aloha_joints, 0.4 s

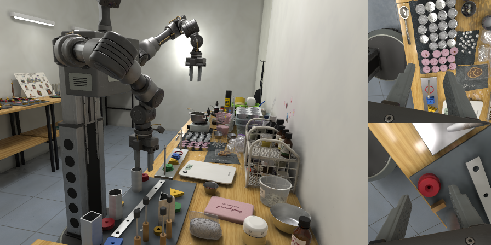R joints 91 33 -126 124 -59 -19 -82, 383 -246 66, 0 0 -100, 97 -23 0, 53. L joints 145 49 -131 129 -73 29 -118, 400 350 371, 0 0 -100, 98 -18 0, 40. Torso joints 761. Base. Camera 802 -1037 461, -31 92 -24, 95 32 4
[2.537, 0.857, -2.279, 2.255, -1.267, 0.501, -2.065, 0.36, 1.582, 0.582, -2.204, 2.167, -1.024, -0.330, -1.425, 0.48, 0.761, 0.000, 0.000, 0.000]

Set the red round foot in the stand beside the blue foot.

[2.540, 0.856, -2.278, 2.255, -1.269, 0.506, -2.065, 0.36, 1.576, 0.586, -2.203, 2.167, -1.022, -0.338, -1.428, 0.48, 0.759, 0.000, 0.000, 0.000]
